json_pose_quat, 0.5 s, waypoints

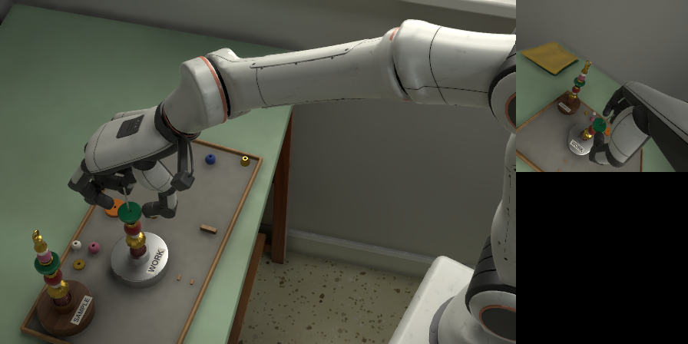R 603 123 156, -3 7 -100, 94 33 0, 25, tips 24 34 155, 24 99 156, 9 62 105, -14 57 94, -30 56 84. Base. Camera 102 588 1144, 30 -51 -80, -86 -52 0
{"arm": {"position": [0.603, 0.123, 0.156], "rotation": [0.033, -0.578, -0.815, -0.022], "gripper": 0.025, "thumb": [0.024, 0.034, 0.155], "index": [0.024, 0.099, 0.156], "middle": [0.009, 0.062, 0.105], "ring": [-0.014, 0.057, 0.094], "little": [-0.030, 0.056, 0.084]}, "base": [0.000, 0.000, 0.000]}

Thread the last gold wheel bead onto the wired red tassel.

{"arm": {"position": [0.620, 0.104, 0.146], "rotation": [0.069, -0.529, -0.845, -0.040], "gripper": 0.016, "thumb": [0.024, 0.040, 0.154], "index": [0.024, 0.091, 0.156], "middle": [0.009, 0.062, 0.106]}, "base": [-0.001, 0.000, 0.000]}
